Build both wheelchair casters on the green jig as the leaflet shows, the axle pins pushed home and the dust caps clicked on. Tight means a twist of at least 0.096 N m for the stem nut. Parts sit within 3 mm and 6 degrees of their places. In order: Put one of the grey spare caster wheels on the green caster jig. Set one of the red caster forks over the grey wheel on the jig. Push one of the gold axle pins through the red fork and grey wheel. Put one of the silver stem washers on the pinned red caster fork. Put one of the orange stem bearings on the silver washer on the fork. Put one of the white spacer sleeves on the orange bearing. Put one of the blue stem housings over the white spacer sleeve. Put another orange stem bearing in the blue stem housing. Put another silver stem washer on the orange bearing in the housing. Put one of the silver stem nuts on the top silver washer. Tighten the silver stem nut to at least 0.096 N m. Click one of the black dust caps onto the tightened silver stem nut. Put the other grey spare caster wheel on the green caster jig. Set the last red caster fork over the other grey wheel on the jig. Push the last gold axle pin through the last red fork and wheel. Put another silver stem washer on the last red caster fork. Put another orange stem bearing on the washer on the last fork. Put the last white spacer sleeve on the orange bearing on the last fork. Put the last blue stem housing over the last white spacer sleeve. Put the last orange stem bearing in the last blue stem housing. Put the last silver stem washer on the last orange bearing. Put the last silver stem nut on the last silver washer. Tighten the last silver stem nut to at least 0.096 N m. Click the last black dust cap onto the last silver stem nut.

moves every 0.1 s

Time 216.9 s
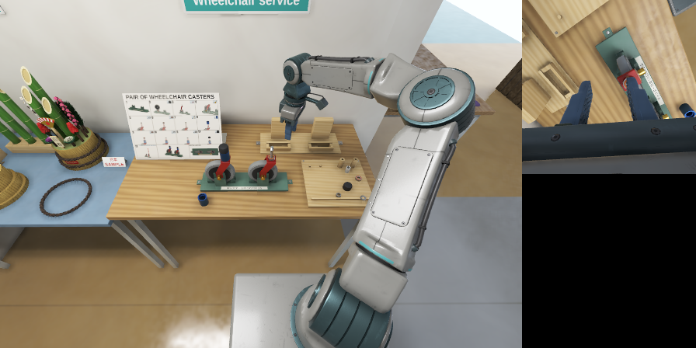C551 R532635405501600500457500410034e574557332 E500551

R571507511500492500500e533511489
R569517510499493500500e532517493
R565525510500493500500e529521496
R561534510500493500500e527525499
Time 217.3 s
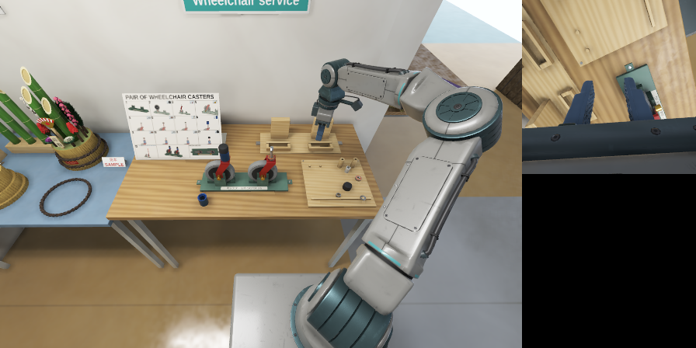C551 R559643409500600499466499406035e587563329 E500551

R557541509500493500500e525529501
R553547509500494499500e523532503
R550552508501495499500
R546555507501495500500
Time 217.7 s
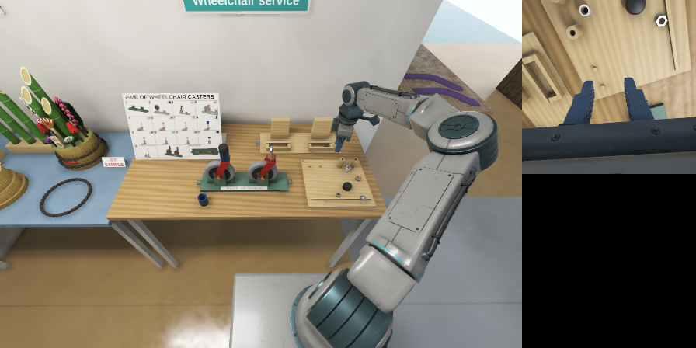C551 R580662411500600499474499403035e597576330 E500551

R546555507500495500500
R544551507500495500500
R539546507501495499500e511538505
R528534504
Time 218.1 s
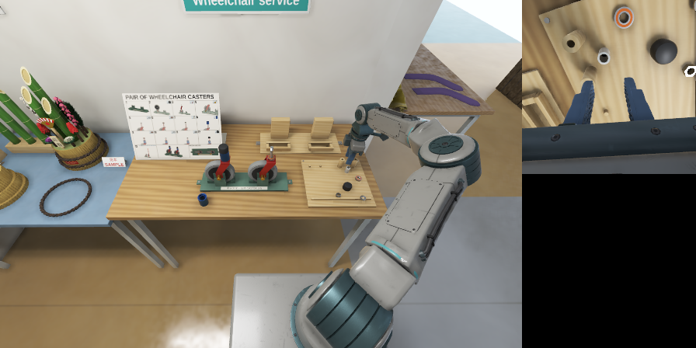C551 R597683414500600499481499402035e602592332 E500551

R518522503500498499500
R508509502
hold
R501500500501500500500
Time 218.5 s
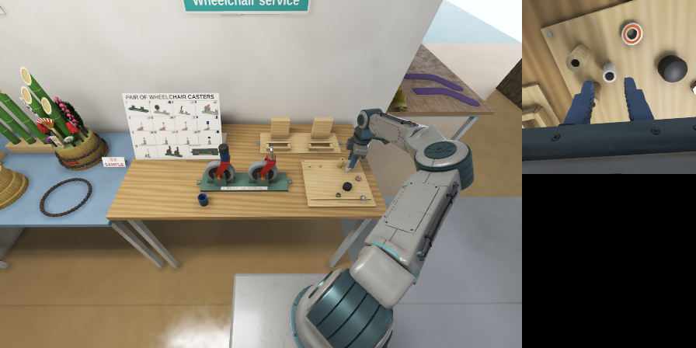C551 R600686414501600499483499402035e603597333 E500551

hold
R500500500
R499503500
R500509500
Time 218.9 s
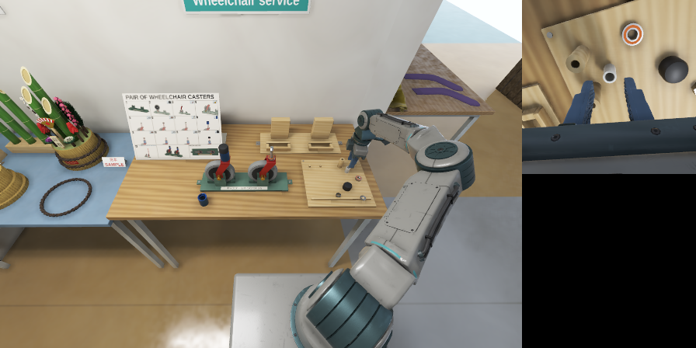C551 R600687414500600500483500402035e603597333 E500551

R501517499
R500524500
R500524500
R499519500
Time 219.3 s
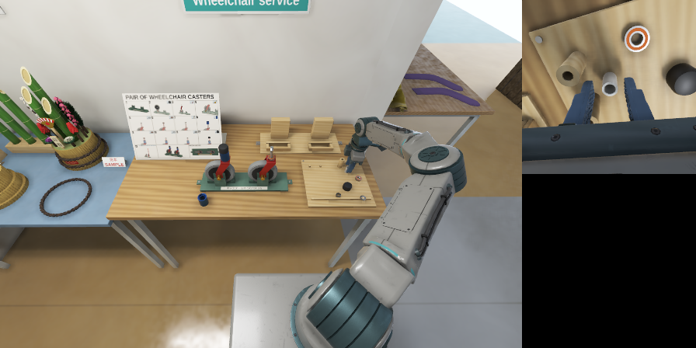C551 R601696414500600499483499402035e603601334 E500551

R500511500
hold
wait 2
R500500499500500500465
hold
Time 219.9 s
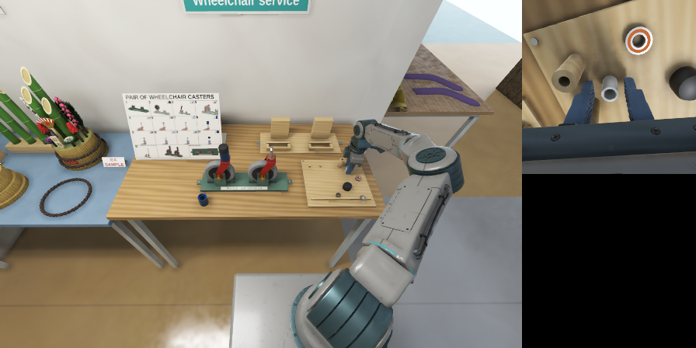C551 R600698414500600499483500402035e602603335 E500551

R500500500
hold
hold
hold
R500492500
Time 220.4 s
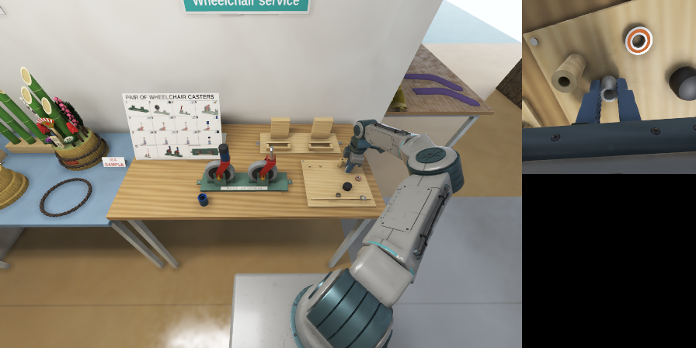C551 R600698414500600499483499402017e602603335 E500551

R500483500
R498468500e502483495
R495457499e502476492
R490449498e499469492
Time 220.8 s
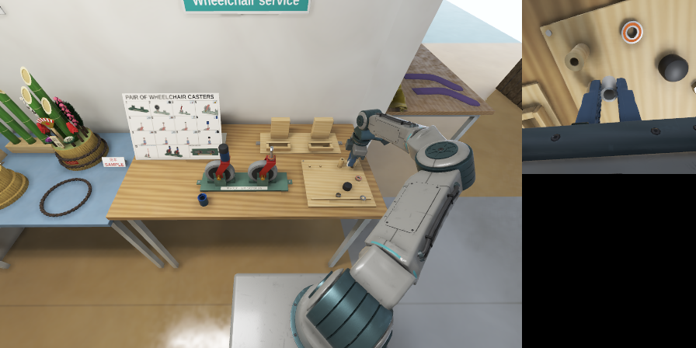C551 R599684414501600500483500402017e603597333 E500551

R484447497e496466492
R475447496e493465493
R467448495e491465493
R459452493e487466495
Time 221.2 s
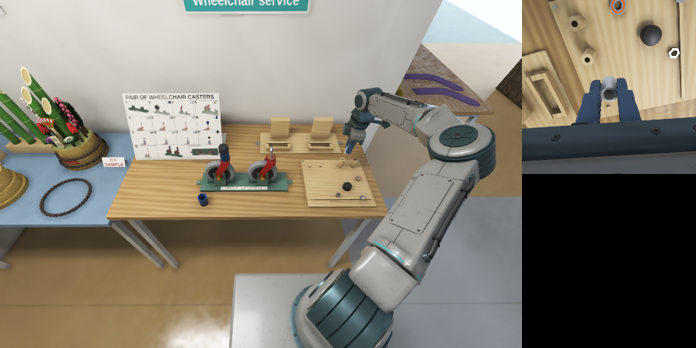C551 R588663413501600500482500402017e600582330 E500551

R452456492e484467496
R445461491e482470498
R442465491e480473500
R440471491e478477502
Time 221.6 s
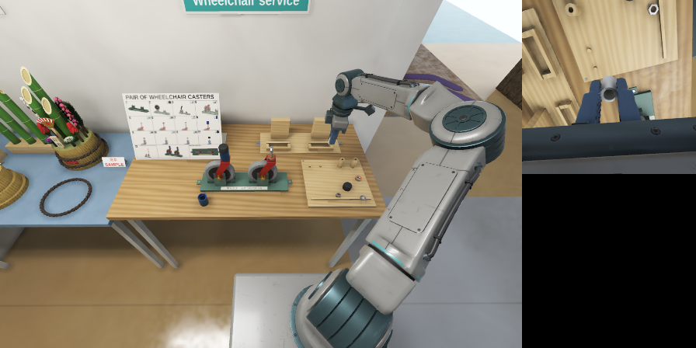C551 R567648409501600500482500402017e593570328 E500551

R439475491e476480504
R436479490e475482506
R435483489e473485508
R434487489e472488510
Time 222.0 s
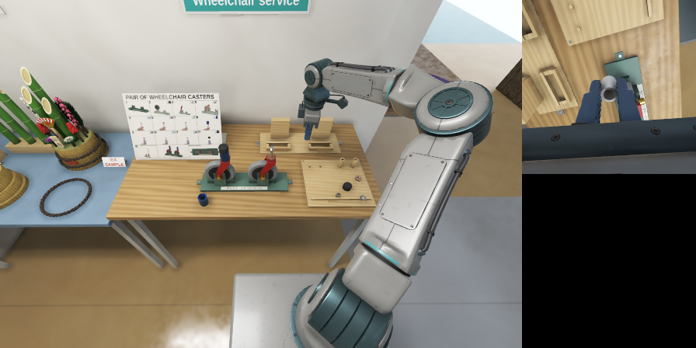C551 R541639406501600500482500402017e583562331 E500551

R435491490e470492512
R439494491e470494512
R445496491e473497511
R460497493
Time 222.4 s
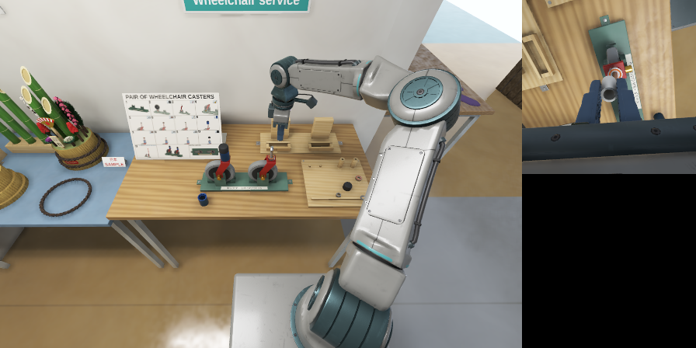C551 R517637402501600500482500402017e571559335 E500551

R475498496
R490499499
hold
R500500500
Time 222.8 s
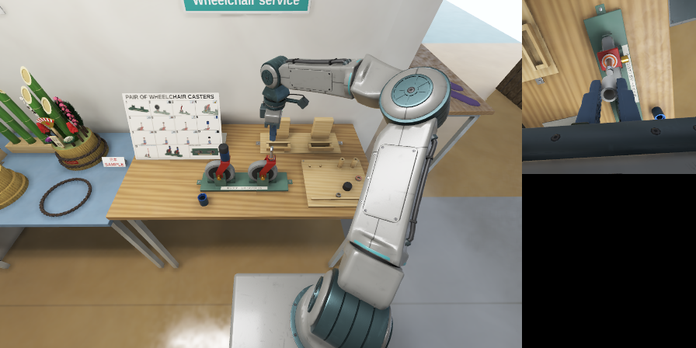C551 R513637402501600500482500402017e568559337 E500551

hold
hold
hold
R500506500
R500513500
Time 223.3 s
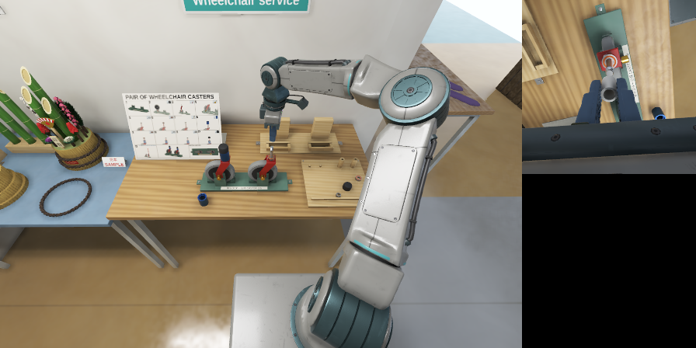C551 R513638402501600500482500402017e568559337 E500551

R500519500
R499519500
R499516499
R500514499
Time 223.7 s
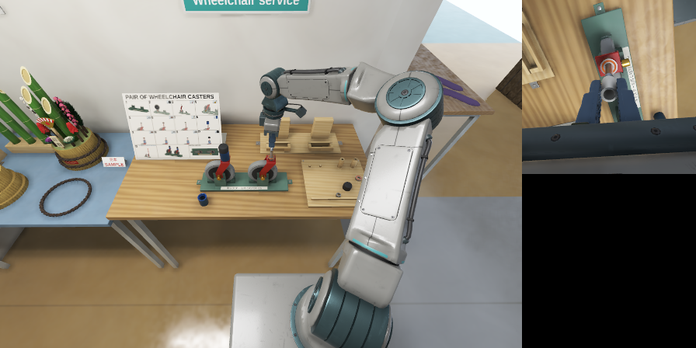C551 R513645402501600500482500402017e568561339 E500551

R501517500
R500522500e503511507
R500526500
R500526500
